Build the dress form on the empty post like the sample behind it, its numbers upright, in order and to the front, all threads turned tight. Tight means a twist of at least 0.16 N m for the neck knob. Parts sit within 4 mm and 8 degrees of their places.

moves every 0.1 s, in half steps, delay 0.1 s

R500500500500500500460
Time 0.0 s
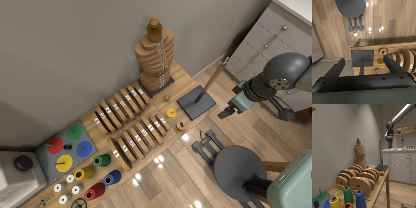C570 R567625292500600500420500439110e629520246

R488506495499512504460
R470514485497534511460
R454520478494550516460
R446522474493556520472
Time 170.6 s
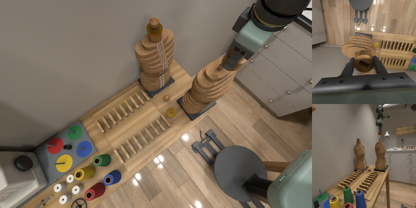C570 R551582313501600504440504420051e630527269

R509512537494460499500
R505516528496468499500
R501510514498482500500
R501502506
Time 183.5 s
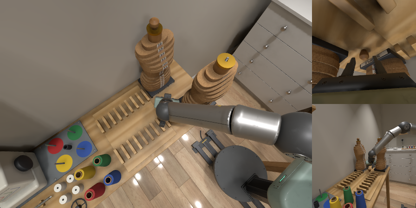C570 R512682323509584554401500515048e574581261

R503534522
R501522514
R501508506500500500460
R500500502500500500460
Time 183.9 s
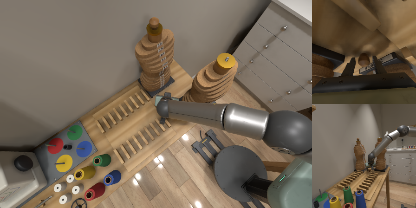C570 R512687327508584554401500515032e574586263

R500500500500500500467
hold
R499496496
R498472482
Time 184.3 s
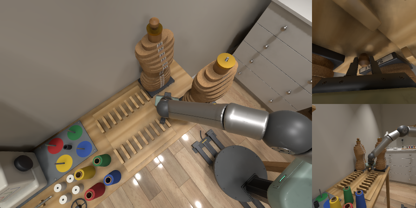C570 R512686326509584554401500515032e574586263

R496442466500498500500
R494418460500496500500
R494410460498492499500e523426484
R496406468497488497500
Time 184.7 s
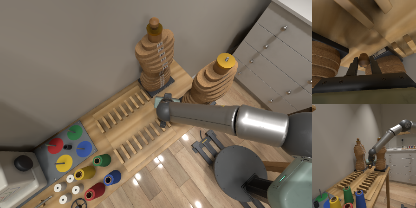C570 R511668317506584554400501510032e577571258

R498402476497482497500
R501400479497478497500
R505398486497478497500
R506400490495476497500
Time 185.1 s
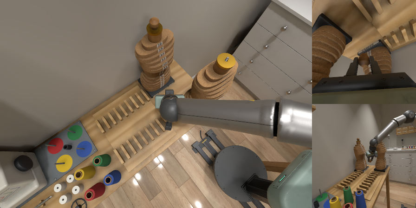C570 R511648314500585553400503496032e586555256

R506402492495472497500
R514400497497470497500
R518400498498470499500
R523402501498468499500
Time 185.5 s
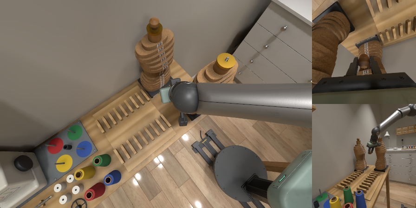C570 R514626313490586549404504473032e599540256

R528404504498466499500e574446509
R534408506498466500500
R543412508498464500500
R549416508499462502500
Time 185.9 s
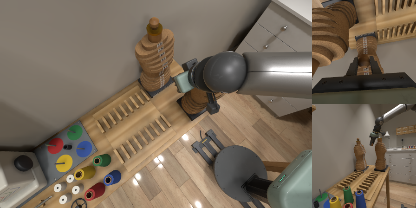C570 R523603314475587543417504445032e616528257

R556420509499462502500
R562426510500462502500
R569434512501460504500
R576452514501456504500
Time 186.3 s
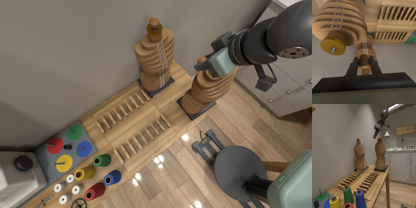C570 R538587316461586534437502422032e635519253

R576470516501456506500
R564492517501462506500
R549506517501470504500
R526508512500482502500
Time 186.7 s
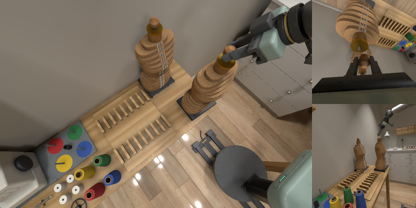C570 R550585319451584524458501409032e647516250

R509504504
hold
hold
hold
R498504500506500499500
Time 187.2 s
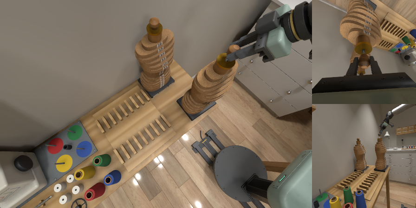C570 R551586320450584522460501408032e648516250

R496508501512500499500
R496510501516500498500
R500510502
R500510502504500499500
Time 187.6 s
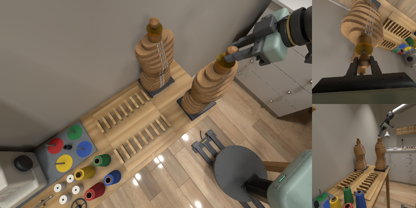C570 R551588320451582530460509409032e648516248

R500512502
R500512498
R500516498
R500500500
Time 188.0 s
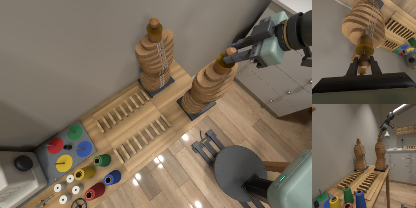C570 R551589320451581531460511409032e647516248

R500500500498500499500
hold
hold
hold
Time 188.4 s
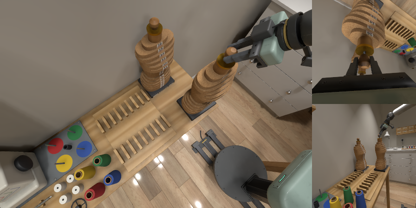C570 R551589320451582530460510409032e647516248

hold
R498502500
hold
R496504501
R496506501
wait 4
R496506501
hold
R497506503
R499506502
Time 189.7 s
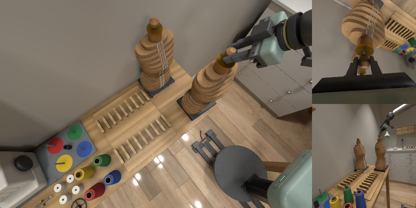C570 R551589321451582530460510409032e647516249

R500508500
R498508500
hold
R498506500
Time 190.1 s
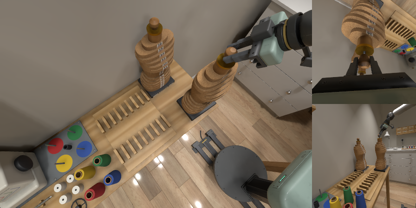C570 R550589321451582531460510409032e647516249

hold
R496506501
R498508500
R500510498
R497508497
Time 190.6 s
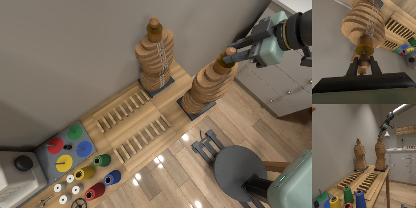C570 R550589321451581531460510409032e647516249

hold
R497510497498500499500
hold
R495508497
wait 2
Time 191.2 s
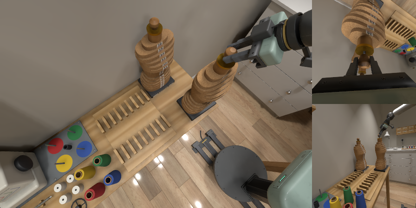C570 R550589321451582531460510409032e647516249

R496506499
R496506501
hold
R498508500
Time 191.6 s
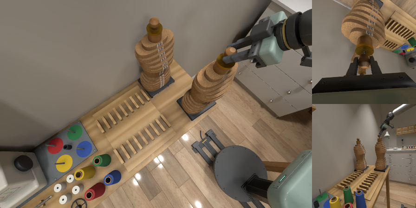C570 R550589321451582530460510409032e647516249

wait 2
R498506500
hold
R497508503
R499508502
R503508503
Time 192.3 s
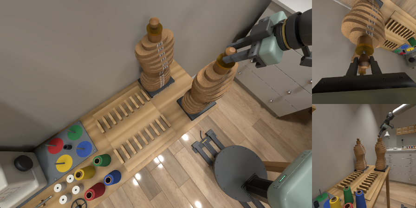C570 R550589321451582530460510409032e647516249

R505510503
hold
R507512502
R509514502
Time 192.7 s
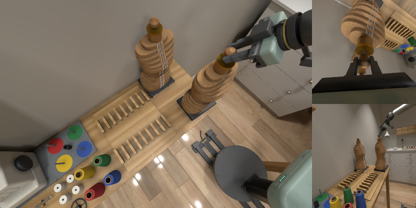C570 R550589321450581530460510409032e647516249

R511516502
R508514500
R502512501497502497500
R499510502
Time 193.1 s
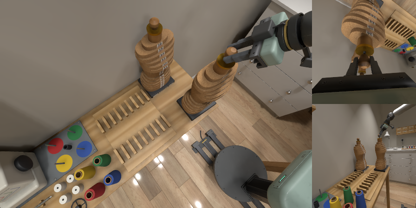C570 R551589321450581531459509409032e648516248

R497508503
R495506503
R495504503500502500500
hold
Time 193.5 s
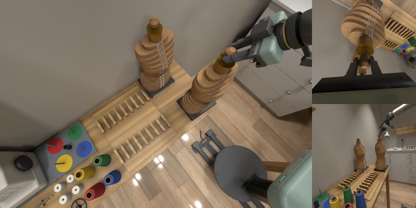C570 R550589321451582530459509409032e647516249

R498506500
hold
R498508500
R497508503
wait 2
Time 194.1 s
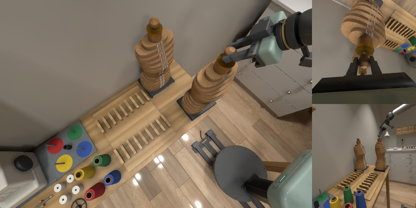C570 R550589321451582531458509410032e647516249

hold
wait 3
R498508500498500499500
hold
R496506501
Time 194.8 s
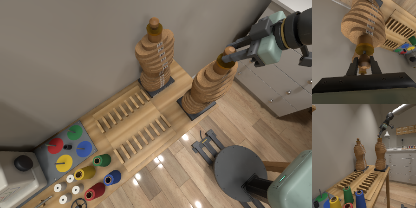C570 R550589321452582530458508410032e647516250

R499508502
hold
hold
R498508500500500500500
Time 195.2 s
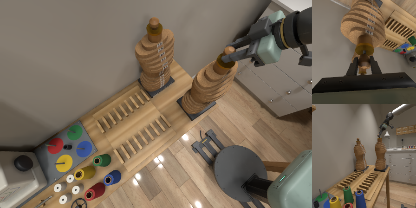C570 R550589321451582530458508410032e647516250

hold
R496508501
hold
R500508502
R502510500
hold
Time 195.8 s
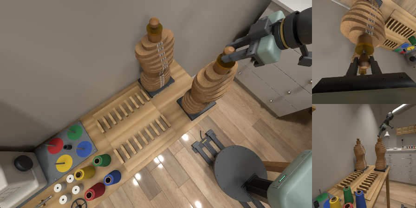C570 R550589321451582530458508410032e647516250

R503512497
hold
R501512496
hold
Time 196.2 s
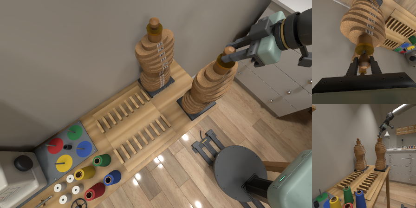C570 R550589321451581531458509410032e647516249

R498510499
R496508501
R494506501
R495506503
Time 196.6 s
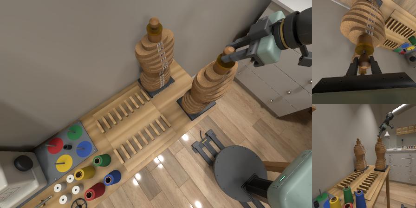C570 R549589321451582530458508410032e646516250

R498508500
hold
hold
R499508502
R497508503
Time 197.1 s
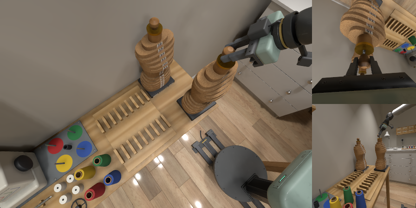C570 R549589321451582530458508410032e646516250

hold
hold
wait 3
R498500500
hold
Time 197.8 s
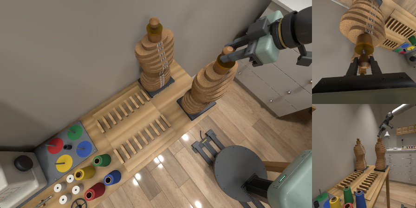C570 R549589321451582530458508409032e646517251

hold
hold
hold
R504496499500500502500
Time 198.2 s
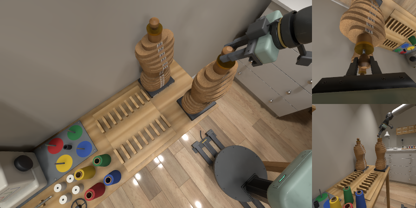C570 R548589321451582530458508409032e646517251

R507492496501500506500
R509494496502500508500
R509498496502500508500
R507500496
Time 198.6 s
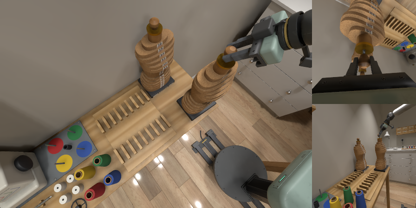C570 R550588321447579531458507410032e648515247

hold
hold
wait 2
R500502500
R500506502
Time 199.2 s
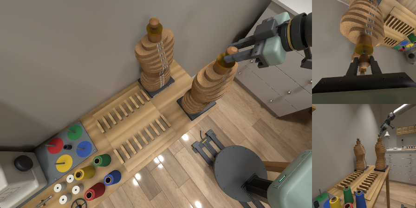C570 R551588320447579531458507410032e648515247

R500510502
R500512500
R500512500
R498512500
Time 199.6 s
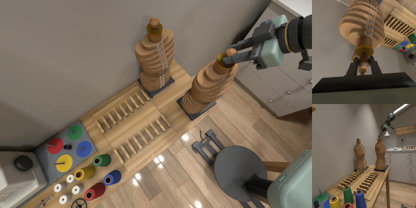C570 R551590320447579531458507410032e648516248

R500512500
R500512500500500500500
R500500500
hold
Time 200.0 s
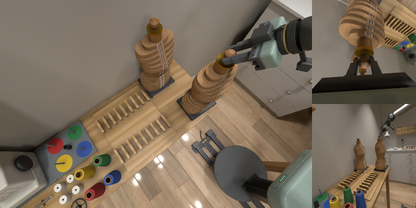C570 R551590321447579531458507410032e648516248

hold
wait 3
R500502500500516498500
R502502501500532498500
R502504501500544498500
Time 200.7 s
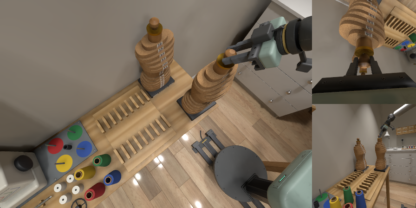C570 R551590321450579535450507414032e647515246

R502504501500554500500
R504504501500558500500
R504506501500562500500
R504506501500564500500
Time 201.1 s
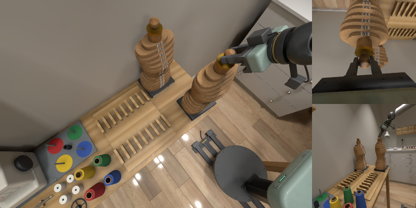C570 R551590321468579553420507441032e641516244

R504506501498562500500
R504504499498540500500
R502504500500516500500
hold
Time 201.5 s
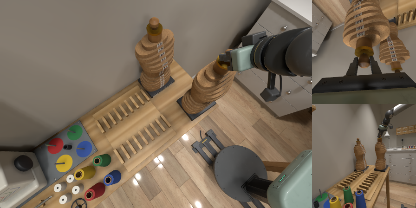C570 R552590321489579561404507474032e635518245

hold
R500504498498484499510
R500506498498466499500
R498504499493452498500
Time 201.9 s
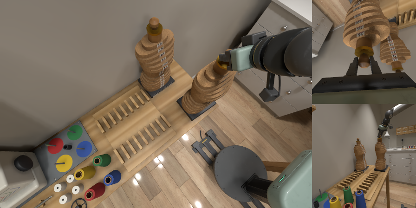C570 R552591321482579558408507462042e637517245

R498500499488440495500
R498500499486434493500
R495498497487432491500
R495498497489430488500
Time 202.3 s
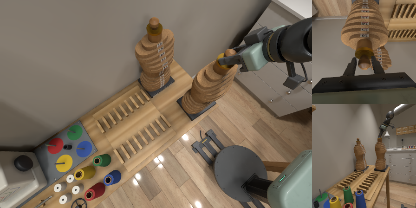C570 R551591321464585537436506423042e643516248

R497500497488426486500
R499502496489414482500e507522572
R501500494493402479500
R501500496498398476500
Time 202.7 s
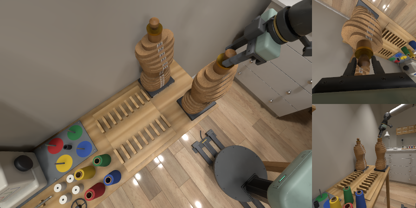C570 R551591320461592510487505401042e644521262

R501500496502398475500
R501500498506398476500
R506500499511398479500
R503500497516398482500
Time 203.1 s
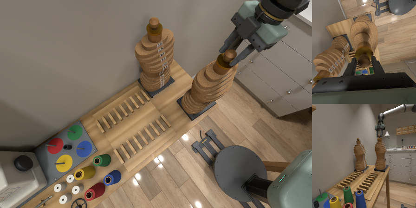C570 R551591319481597488562503421042e637530277

R502498500519398485500
R502498501522398488500
R502498501523406492500
R502498501514442497500
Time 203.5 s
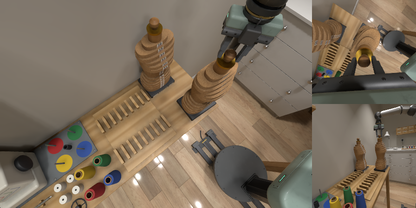C570 R552590319500600498600500497042e633533279

hold
hold
R498500499
R498500499500502500484
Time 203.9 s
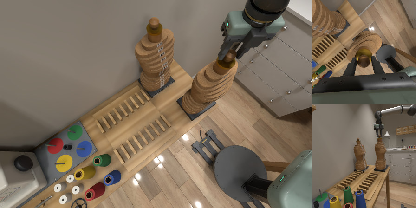C570 R552590319500600500600500505042e633533279

R500500500500516500500
R500500500500536500500
R500500500500566500500
R500500500502594500500e493494487
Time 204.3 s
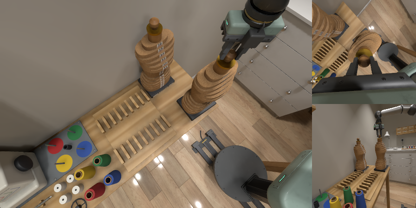C570 R552590319500600500599500484032e632532277

R500500500502606500492
R500500500500608500500
R500500500500608500500
R502500500500608500500
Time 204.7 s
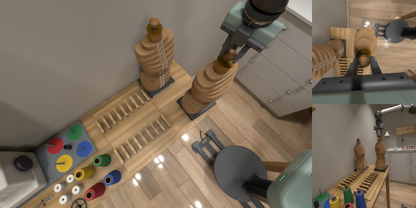C570 R552590319500600500557500418032e630530273

R502500500500608500500
R501500498500608498500
R501500498500608498500
R501500498500608500500
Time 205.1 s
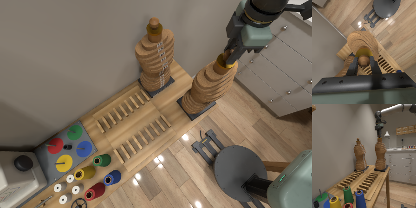C570 R552590320500600500477500403032e627529269

R501500498500608500500
R501500498500608500500
R501500498498608500500
R501498498498608499500
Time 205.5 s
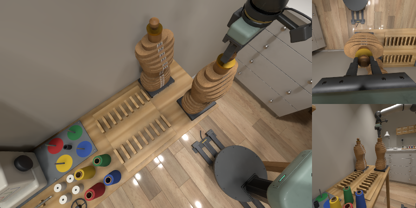C570 R552590320500600500408500461032e625528266

R499498496500608498500
R499498496500608500500e496496491
R499498496500608500500
R499498496500606500500
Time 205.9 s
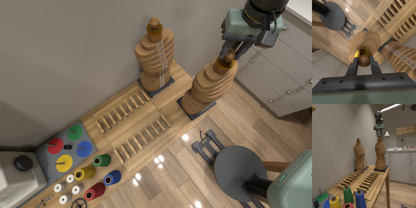C570 R552590320500600500405500533032e623528263

R499498496500606500500
R499498496500608500500
R500498498500608500500
R498498499500608500500
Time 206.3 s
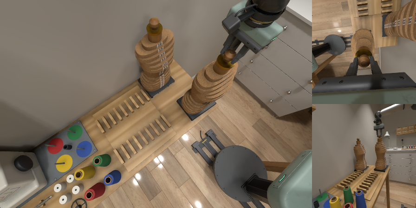C570 R552590320500600500460500592032e621527260

R498498499500608500500
R498498499500600500500
R498498499500562500500
hold
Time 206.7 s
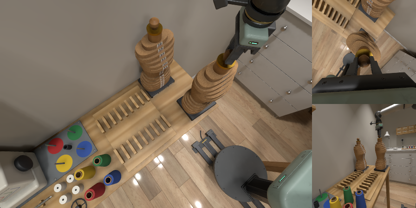C570 R552590319500600500537500593032e618527258

hold
hold
R498498499500484500510
R498498499500464500500
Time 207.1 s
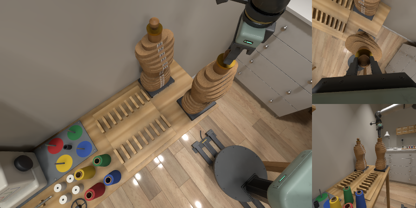C570 R552590319500600500537500593032e618527258

R498498499500432500500
R500500502500406500500
R502502501498396500500
R500502500498394500500
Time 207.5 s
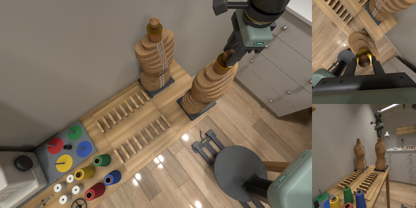C570 R552590319500600500471500596042e620527260

R500500500500394500500
R500500500500396500500
R500500500500396500500e514502517
R500500500500394500500
